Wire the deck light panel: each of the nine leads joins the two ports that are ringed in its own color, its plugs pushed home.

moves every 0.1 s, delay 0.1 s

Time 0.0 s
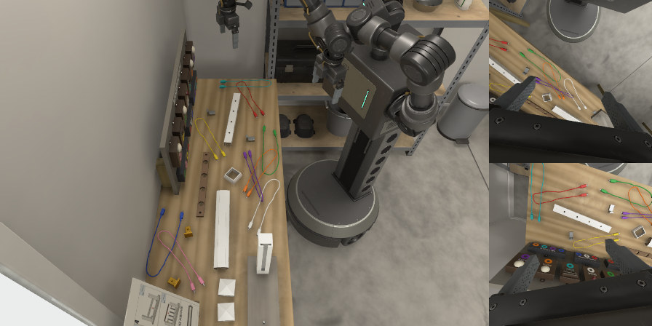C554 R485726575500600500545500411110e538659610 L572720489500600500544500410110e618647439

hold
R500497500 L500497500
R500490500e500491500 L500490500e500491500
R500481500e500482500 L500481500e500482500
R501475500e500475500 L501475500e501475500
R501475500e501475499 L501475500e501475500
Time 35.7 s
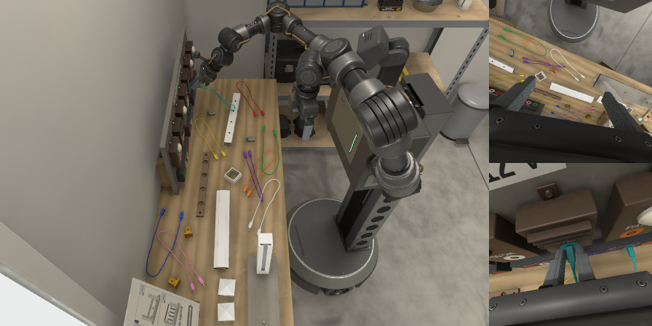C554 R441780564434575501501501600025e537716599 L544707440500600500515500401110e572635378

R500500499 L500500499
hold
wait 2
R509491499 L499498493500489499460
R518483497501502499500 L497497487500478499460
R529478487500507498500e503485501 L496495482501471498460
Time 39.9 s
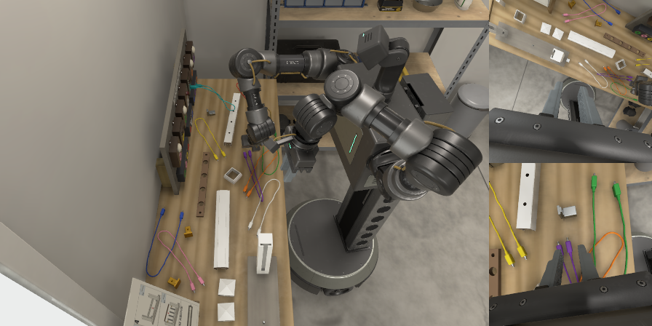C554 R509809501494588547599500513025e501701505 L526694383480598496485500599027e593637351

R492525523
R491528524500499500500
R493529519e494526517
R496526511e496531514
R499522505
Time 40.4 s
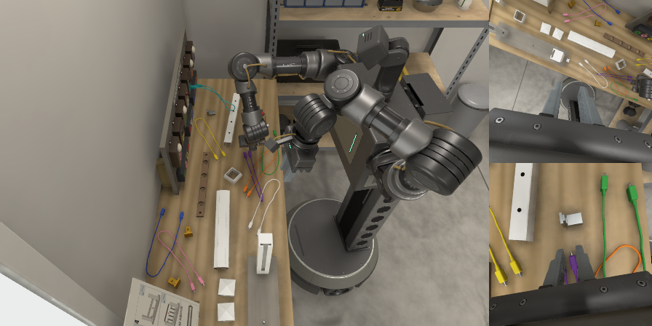C554 R506820510494588547599500514018e499710511 L526694384480598496485500599027e593637351

R500519500
R500511494
R502505488
R503500484
R503500484
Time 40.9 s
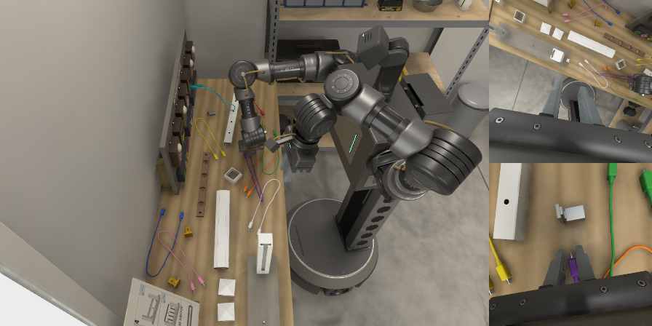C554 R506828509494588547599500514018e498719512 L526694384480598496485500599027e593637351

R502500490
R501500496
hold
R500500500
hold
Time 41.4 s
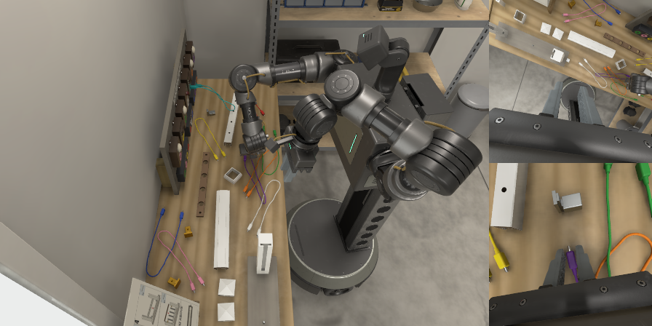C554 R507828504493588547599500514018e499720508 L526694384480598496485500599027e593637351

hold
hold
R499500500
hold
hold
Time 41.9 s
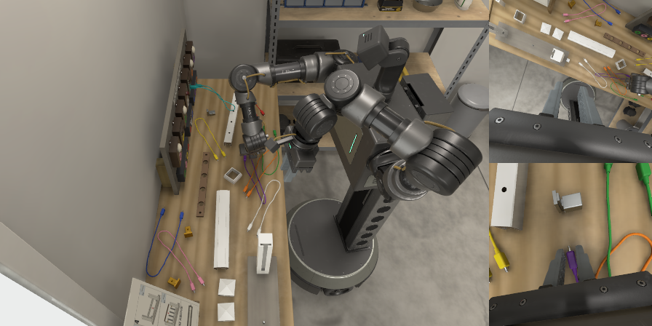C554 R507828504493588547599500514018e499720508 L526694384480598496485500599027e593637351

hold
R502500496
R504501493500501499500
R504501493
hold
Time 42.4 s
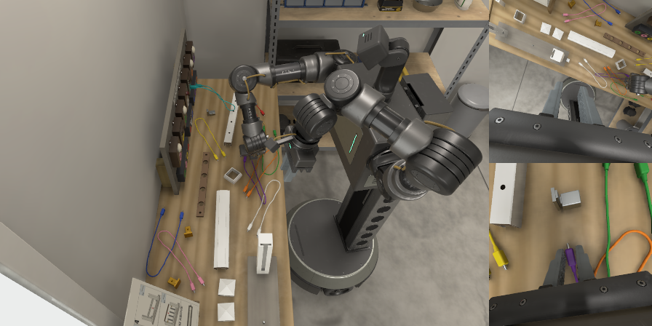C554 R507828503494588547599499513018e499720507 L526694384480598496485500599027e593637351

hold
hold
R500500500499500500481
hold
hold
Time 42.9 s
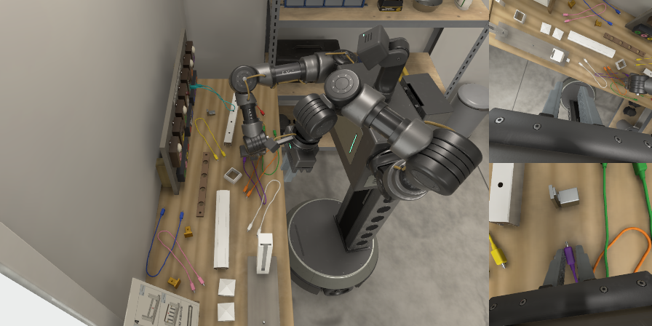C554 R508828502495588546599499513018e499720507 L526694384480598496485500599027e593637351

hold
hold
hold
R500486500
R499472498501498501500
R496460489502492501500e505465485
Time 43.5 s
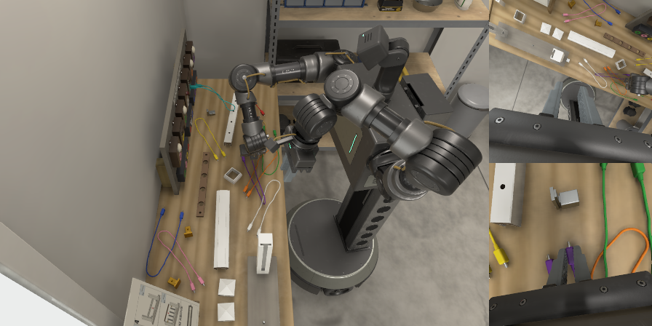C554 R507825502494589546599500513012e499719507 L526694384480598496485500599027e593637351

R493457478504484501500e510462470
R490456466506476502500e519455450
R488458461507472503500e524459447
R487459458507470503500e527462451
R487460457507470504500
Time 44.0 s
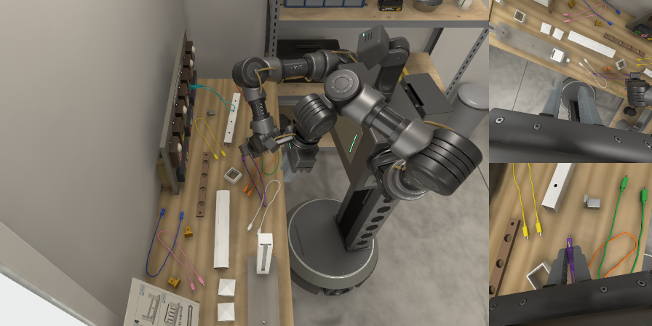C554 R503805489475584548589500545012e505700492 L526694383480598496485500599027e593636351

R487460458506470505500
R486459457505470506500
R486459456504470506500
R487459455504470506500
R487459455504470507500
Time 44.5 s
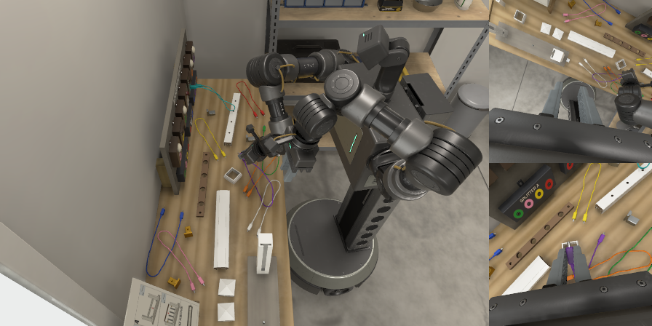C554 R496785468447577536556500583012e518684476 L526694384480598496485500599027e593637351

R488459455503470507500
R488457456502470507500
R489453457501471507500
R491448462500474507500e515464517
R493446467499478506500e515463523
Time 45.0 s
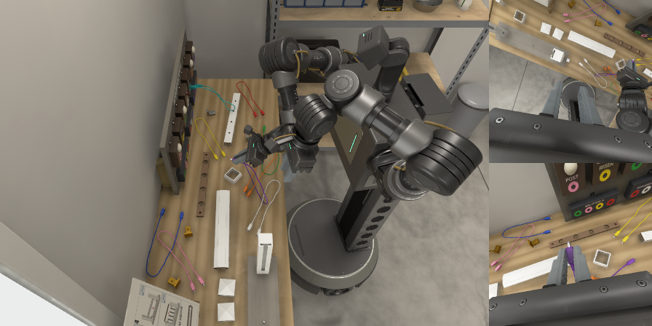C554 R491766448429569510514500599012e527670475 L526694383480598496485500599027e593637351

R494442474499481505500e514462530
R496441480500484504500e512465535
R497440487500488503500e512467536
R498439492499491502500e514470536
R498438494499493501500e515472536
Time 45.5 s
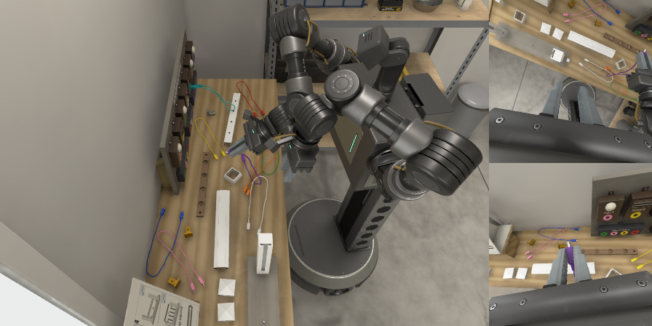C554 R488738436424563487483500599012e534653488 L526694384480598497485500599027e593637351

R499439495499493501500e516476534
R499438494499493502500e514480532
R500439495499493502500e511484529
R499439495500493502500
R499439495500493502500
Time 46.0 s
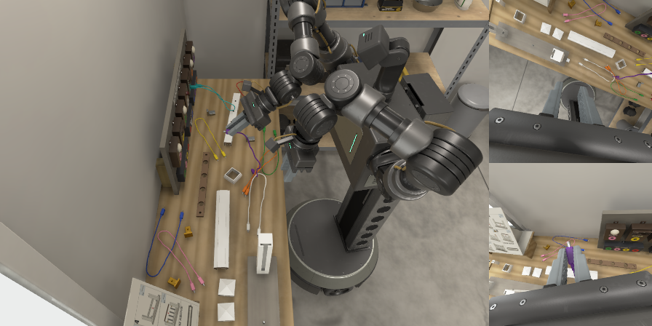C554 R488708433424561477471500596012e541641505 L526694384480598496485500599027e593637351

R499439494499493502500
R500438494499493502500
R499439495499494501500
R499440495499494501500e518490506
R499444495499494502500e518491503
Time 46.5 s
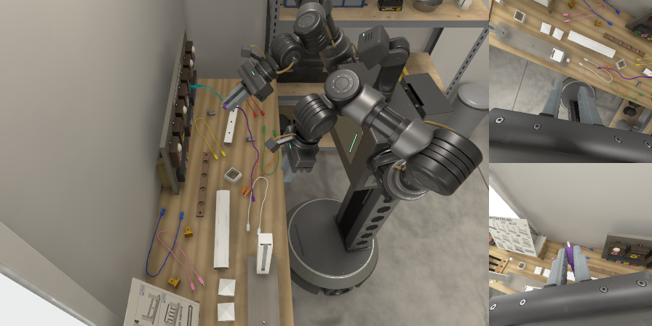C554 R487678431426559468461500592012e548636513 L526694384480598496485500599027e593636351

R500452496499494502500e515493500
R500471497
R500488499
R499499500
hold
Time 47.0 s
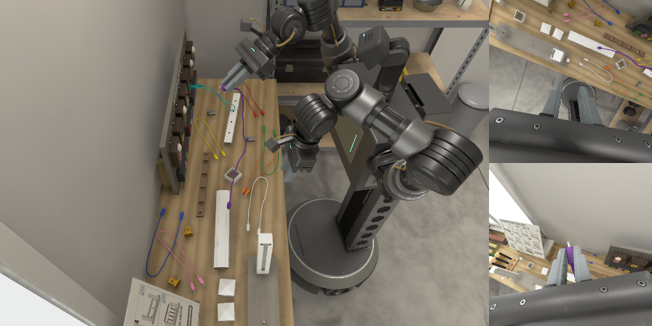C554 R487659429427557462454500589012e554633513 L526694384480598496485500599027e593637351

hold
hold
hold
hold
hold
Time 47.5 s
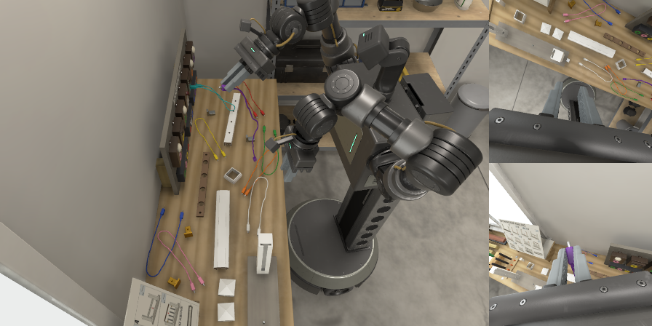C554 R487659429427557462454500589012e554633513 L526694384480598496485500599027e593637351

hold
hold
hold
hold
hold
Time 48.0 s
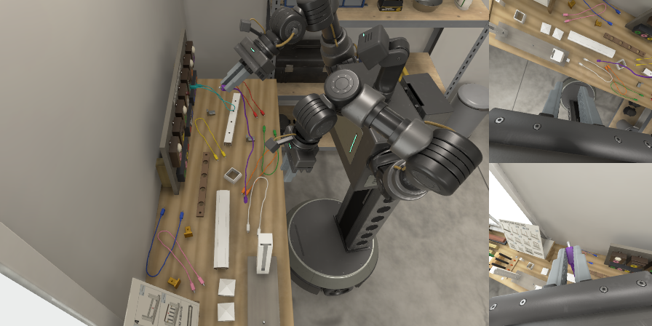C554 R487659429427557462454500589012e554633513 L526694384480598496485500599027e593637351

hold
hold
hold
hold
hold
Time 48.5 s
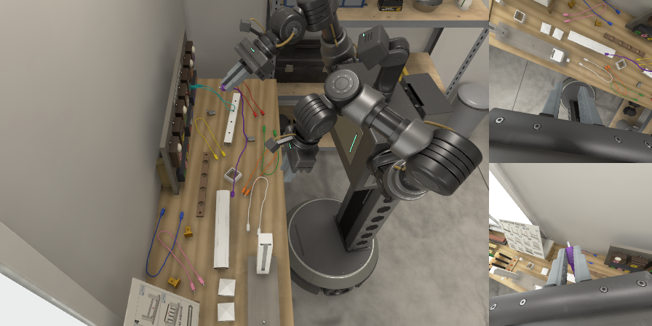C554 R487659429427557462454500589012e554633513 L526694384480598496485500599027e593637351

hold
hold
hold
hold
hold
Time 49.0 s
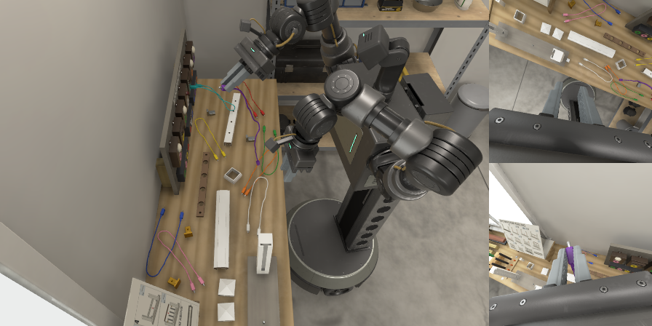C554 R487659429427557462454500589012e554633513 L526694384480598496485500599027e593637351

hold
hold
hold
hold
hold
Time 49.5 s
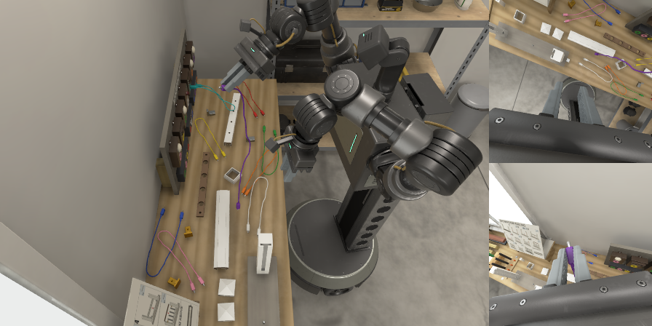C554 R487659429427557462454500589012e554633513 L526694384480598496485500599027e593637351

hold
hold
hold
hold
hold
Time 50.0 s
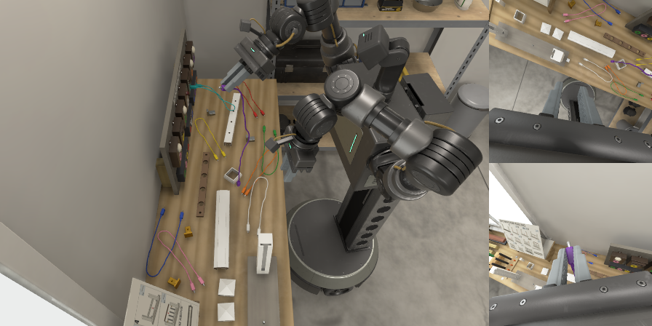C554 R487659429427557462454500589012e554633513 L526694384480598496485500599027e593637351

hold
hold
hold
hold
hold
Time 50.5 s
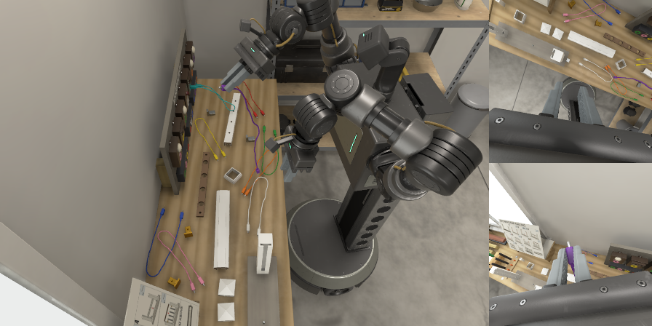C554 R487659429427557462454500589012e554633513 L526694384480598496485500599027e593637351

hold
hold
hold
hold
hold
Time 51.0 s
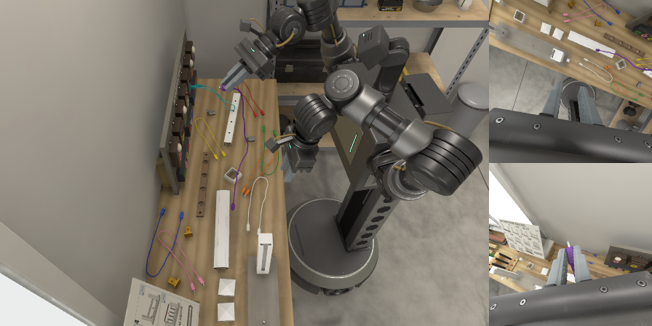C554 R487659429427557462454500589012e554633513 L526694384480598496485500599027e593637351

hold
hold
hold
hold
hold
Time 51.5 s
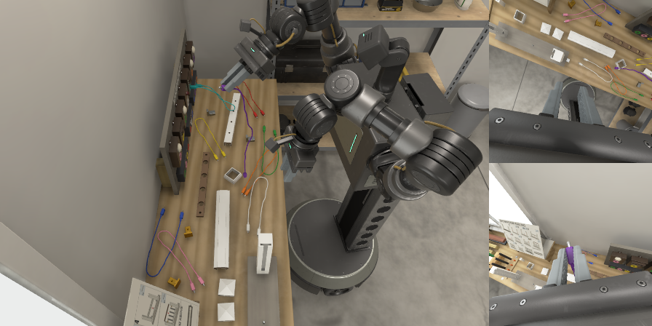C554 R487659429427557462454500589012e554633513 L526694384480598496485500599027e593637351

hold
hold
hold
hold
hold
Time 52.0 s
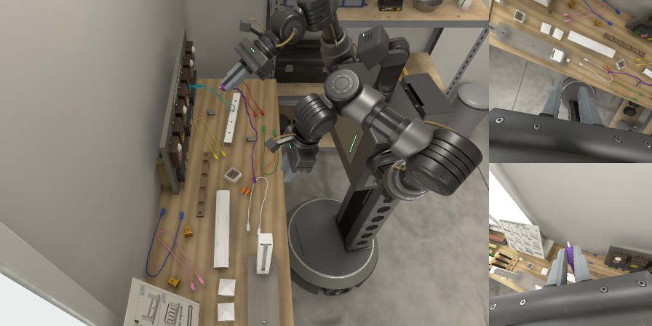C554 R487659429427557462454500589012e554633513 L526694384480598496485500599027e593637351

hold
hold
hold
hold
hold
